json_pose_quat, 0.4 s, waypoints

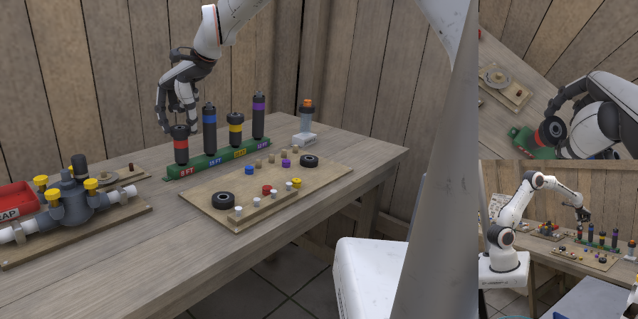R 572 553 922, 0 1 -100, 57 82 1, 15, tips -2 40 177, 45 90 178, 9 64 99, -14 59 89, -31 58 80. Base. Camera -270 280 1218, 90 12 -41, 13 -99 1
{"arm": {"position": [0.572, 0.553, 0.922], "rotation": [0.000, 0.298, 0.954, 0.003], "gripper": 0.015, "thumb": [-0.002, 0.040, 0.177], "index": [0.045, 0.090, 0.178], "middle": [0.009, 0.064, 0.099], "ring": [-0.014, 0.059, 0.089], "little": [-0.031, 0.058, 0.080]}, "base": [0.000, 0.000, 0.000]}

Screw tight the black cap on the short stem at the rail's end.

{"arm": {"position": [0.571, 0.553, 0.922], "rotation": [0.001, 0.298, 0.954, 0.002], "gripper": 0.006, "thumb": [0.019, 0.046, 0.175], "index": [0.029, 0.084, 0.174], "little": [-0.030, 0.058, 0.079]}}
